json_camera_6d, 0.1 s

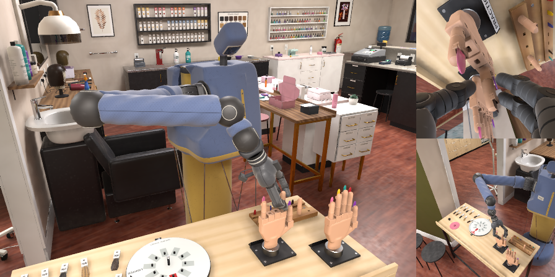R 244 200 1002, 51 75 41, 13 -55 83, 29, tips 0 -25 176, 15 24 178, -15 29 178. Base. Camera 767, -2 -93 -36
{"arm": {"position": [0.244, 0.200, 1.002], "rotation": [-0.849, 0.370, 0.377, 0.130, -0.545, 0.828], "gripper": 0.029, "thumb": [0.000, -0.025, 0.176], "index": [0.015, 0.024, 0.178], "middle": [-0.015, 0.029, 0.178]}, "base": [0.000, 0.000, 0.000]}

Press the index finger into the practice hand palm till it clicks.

{"arm": {"position": [0.244, 0.200, 1.002], "rotation": [-0.849, 0.370, 0.378, 0.130, -0.545, 0.828], "gripper": 0.027, "thumb": [0.000, -0.025, 0.176], "index": [0.015, 0.024, 0.178], "middle": [-0.015, 0.024, 0.178]}, "base": [0.000, 0.000, 0.000]}
